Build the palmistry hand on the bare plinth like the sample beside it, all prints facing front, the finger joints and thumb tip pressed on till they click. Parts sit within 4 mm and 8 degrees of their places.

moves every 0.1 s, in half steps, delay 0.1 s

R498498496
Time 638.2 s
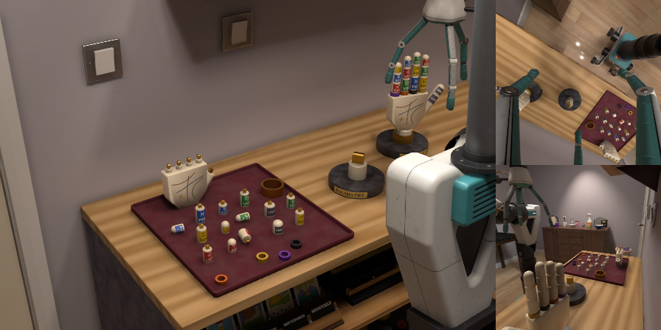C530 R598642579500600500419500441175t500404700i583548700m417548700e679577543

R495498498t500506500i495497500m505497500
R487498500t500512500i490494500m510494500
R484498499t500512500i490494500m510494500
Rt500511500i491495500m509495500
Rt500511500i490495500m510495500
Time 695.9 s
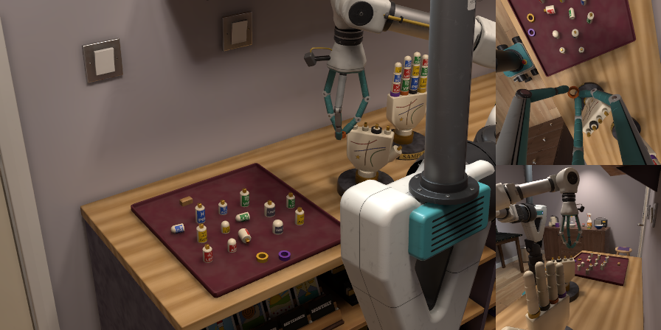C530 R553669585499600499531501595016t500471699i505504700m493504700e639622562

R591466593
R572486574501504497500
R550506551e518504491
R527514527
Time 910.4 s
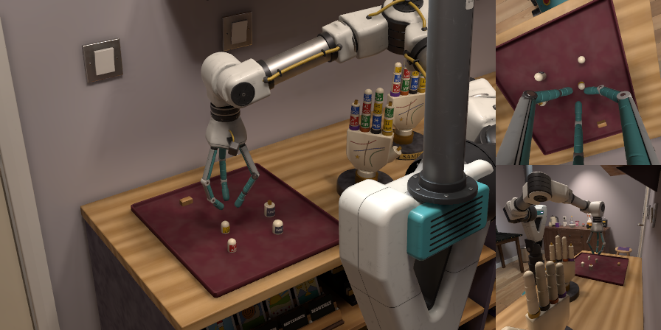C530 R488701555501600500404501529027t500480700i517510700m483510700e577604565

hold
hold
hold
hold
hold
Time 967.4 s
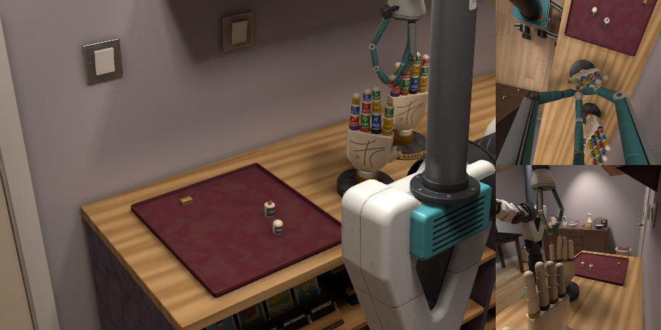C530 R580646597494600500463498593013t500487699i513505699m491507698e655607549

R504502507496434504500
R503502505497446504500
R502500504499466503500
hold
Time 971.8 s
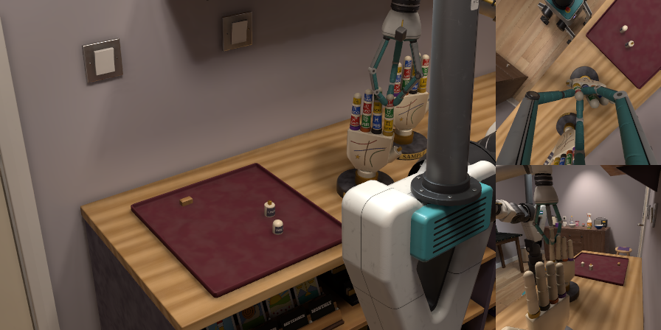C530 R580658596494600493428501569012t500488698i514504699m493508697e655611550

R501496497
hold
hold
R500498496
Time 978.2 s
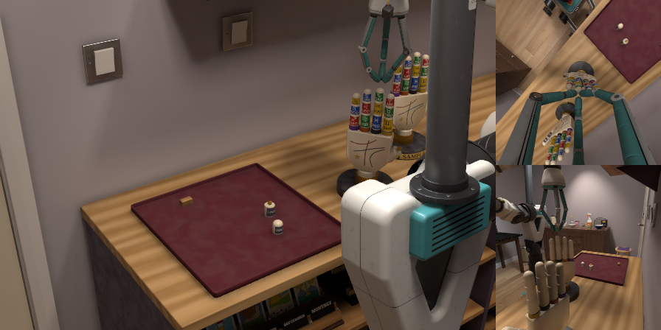C530 R574645599500600500426500567006t500490700i508505699m492505699e648601552

hold
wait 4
R482506482500494500500t500495499i505503500m495503500
R461518466500486500500t500489499i510506500m490506500
R433534446500478500500t500487500i512507500m488507500
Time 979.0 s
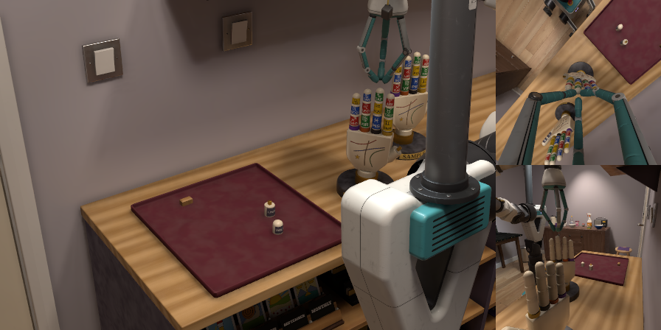C530 R573645598500600500425500566012t500487699i511506699m489506699e647601552

R414548431500470500500e473494513
R406562424500466500500
R403574421501462502500i501500500
R406586422501462502500
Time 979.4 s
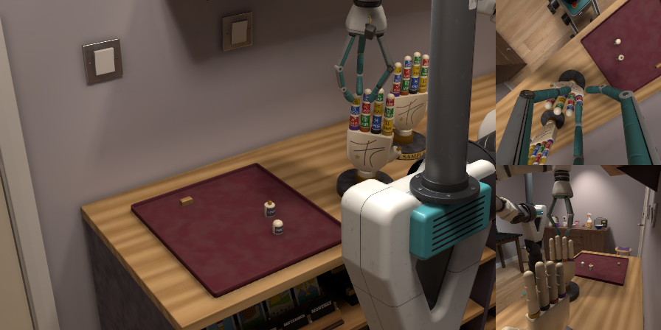C530 R559653588501600500415501553035t500476700i521512699m479512699e643600554

R406592424501462502500e454508525
R409594424498462501500e448506526
R409594424498462501500e438508528
R412596425498462501500e434510528
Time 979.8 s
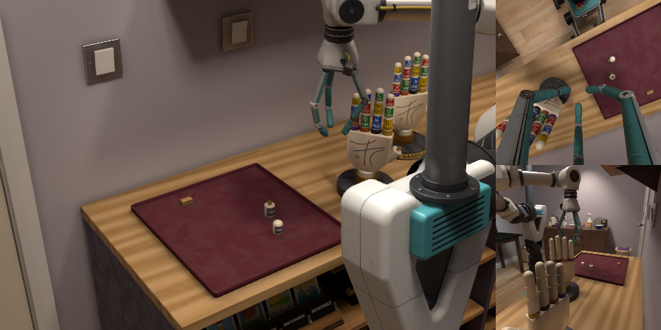C530 R544668576501600500406500534035t500476700i521512699m479512699e635600558

R410596426498462501500e423512529
R410596426501462502500
R410596426501462502500
R413594427501462502500
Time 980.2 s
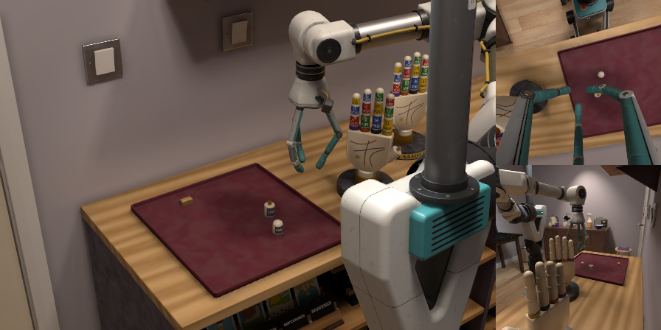C530 R530684565501600500401501513035t500476700i521512699m479512699e622601563

R419590431499464503500e408526521
R438582446499472503500
R460568464
R481546480
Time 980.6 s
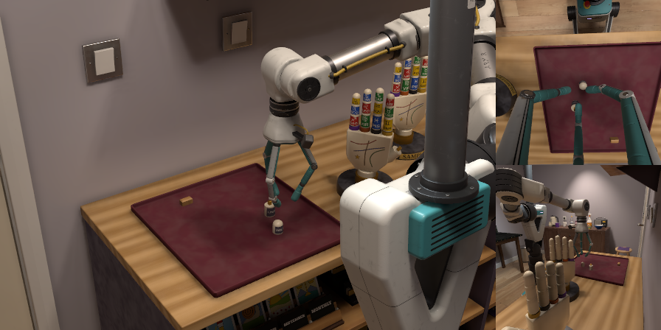C530 R517699556501600500400501495035t500476700i521512699m479512699e607604567

hold
R498508496500498500500
hold
R499498498
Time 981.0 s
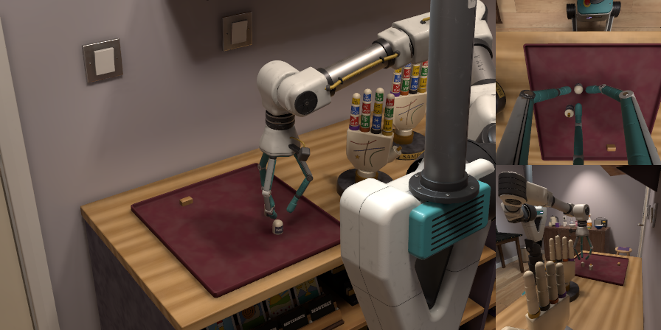C530 R516703554500600500400500493035t500476700i521512699m479512699e603607568

hold
hold
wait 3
R499514498
R499530498
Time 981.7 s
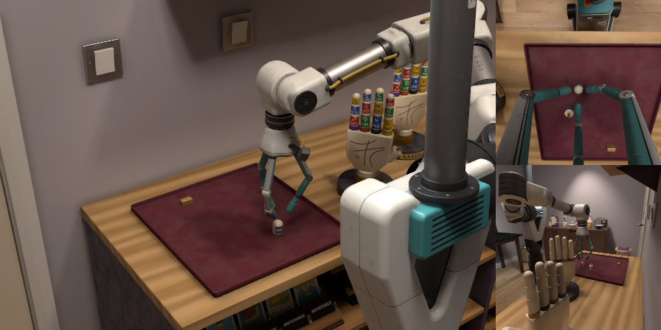C530 R516703554500600500400500492035t500476700i521512699m479512699e603607568

R499544498
R499548498
R499542498
R500534496
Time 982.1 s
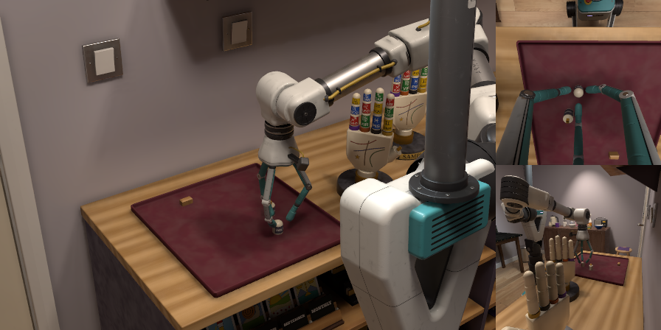C530 R516710555500600500400500493035t500476700i521512699m479512699e602610569

hold
hold
hold
hold
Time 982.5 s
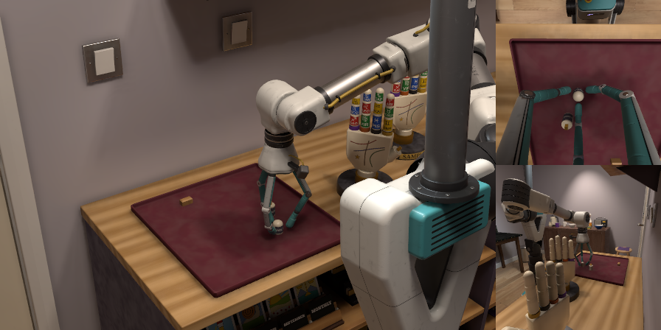C530 R516713554500600500400500492035t500476700i521512699m479512699e602613569

Rt500503500i498499500m502499500
Rt500509500i493496500m506496500
Rt500501500i499500500m501499500
Rt500506498i492496498m508495498
Rt500503500i498499500m501499500
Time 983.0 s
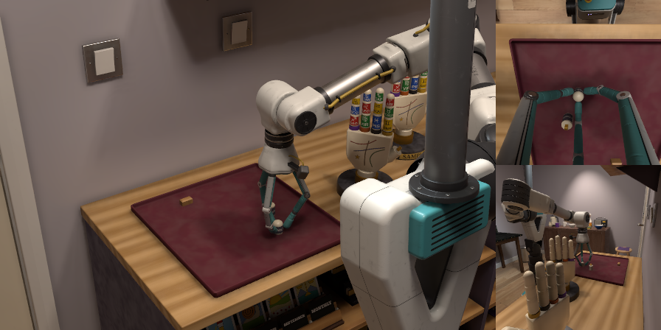C530 R516714554500600500400500492027t500481700i517510699m482510699e602613569

R499498498i497498501m503498501
Rt500501500i499499500m501499500
Rt500507497i488493496m511494496
Rt500513494i481489491m518490492
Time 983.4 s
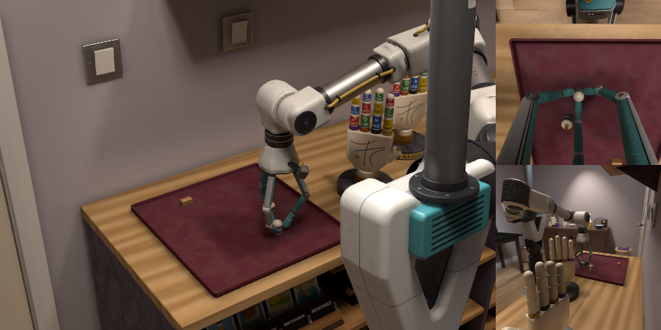C530 R516713554500600500400500492020t500484699i514508699m485508699e602613569

Rt500514495i481489492m518490493
Ri481489492m518490493
Ri481489492m519490493
Ri480489491m520490492
Rt500513495
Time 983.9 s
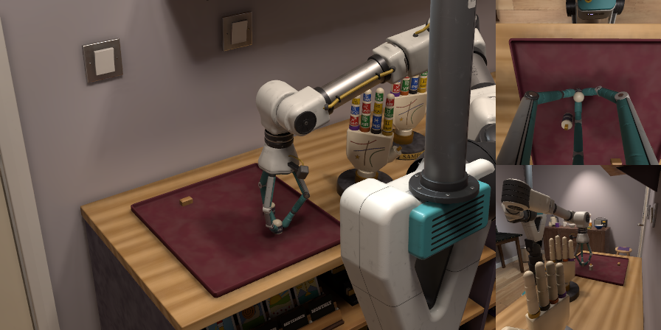C530 R516714554500600500400500492017t500486698i513507698m486507698e601613569

Ri479489491
Rt500514495m521489491
Ri478488490m522489491
R501486497
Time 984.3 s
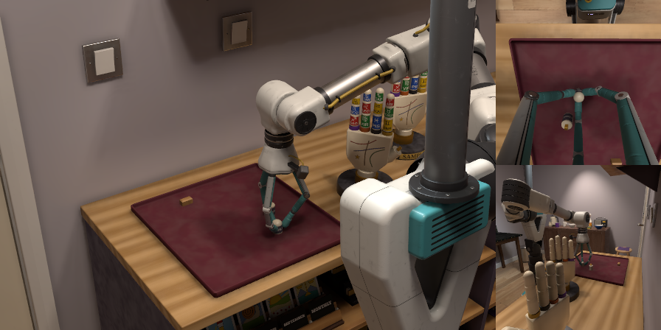C530 R516714554500600500400500492016t500486697i513507698m486508698e601613569

R501462497e509480496
R496436511e513468494
R488416535e511462490
R478410564e505466491
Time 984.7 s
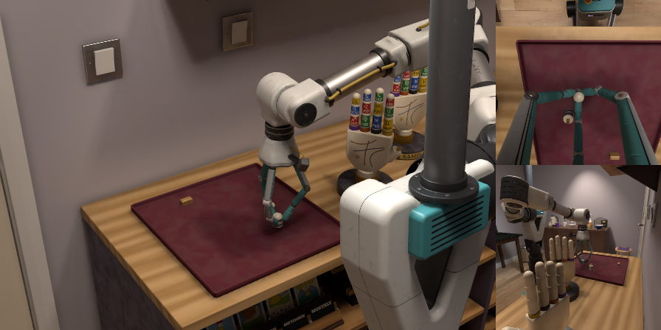C530 R515708555500600500400500492016t500486697i513507698m486508698e602610569

R471416590e496474493
R471440590
R476474574
R485498547
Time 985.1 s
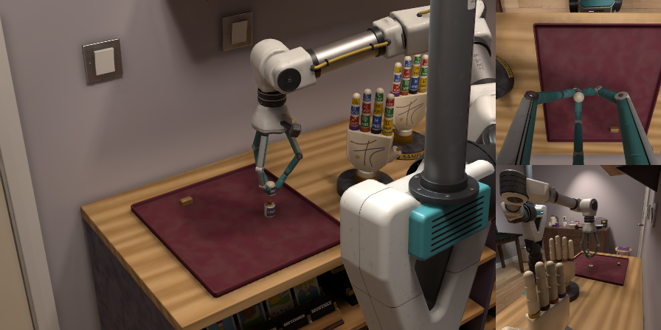C530 R511696569500600500400500492016t500486697i513507698m486508698e602605568

R494504523i477489490
R497502508
hold
hold
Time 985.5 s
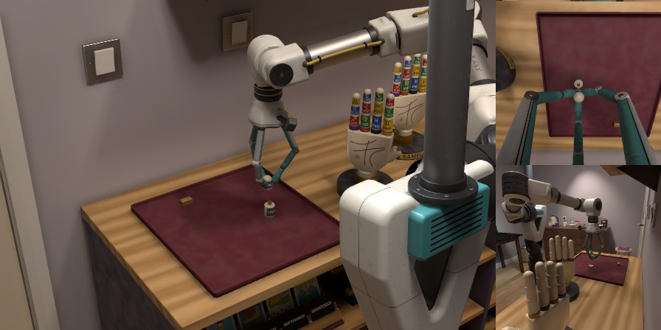C530 R510697573500600500400500492016t500487697i513508698m486508698e600606568

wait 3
Rm522490491
hold
hold
R507510488500500504500
R513524482502500508500
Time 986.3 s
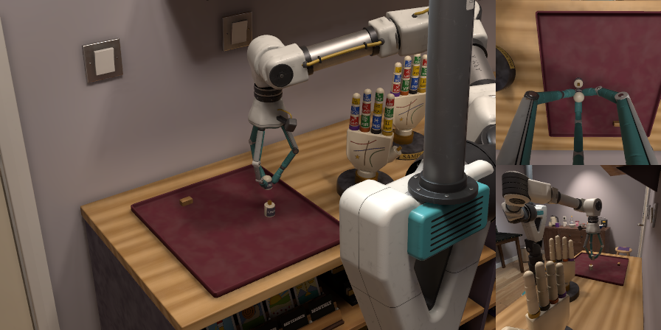C530 R510697574500600500400500492016t500487697i513508698m486508698e600606568

R513534482
R510536488i476489489
R502532495499500503500
R500528496
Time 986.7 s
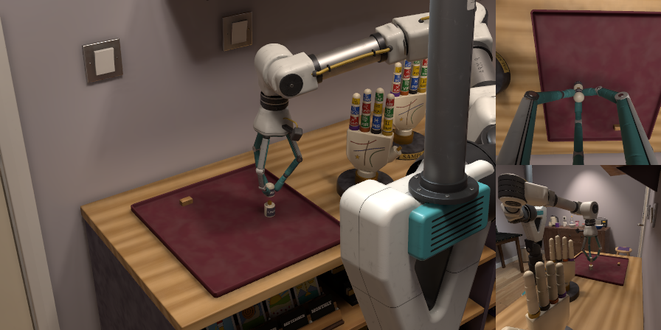C530 R512701572497600501400497492016t500487697i513508698m486508698e604609568

R501524497e501508502
R500524496e496508502
R500528496t500513496m523491492
R500536496
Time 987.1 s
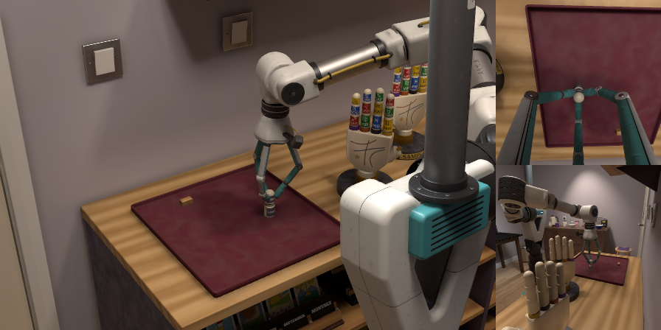C530 R512705571496600500400496492016t500487697i512508698m486508698e604610569

R501532497
Rt500514495i480488492m522487491
R501514497
R501510497
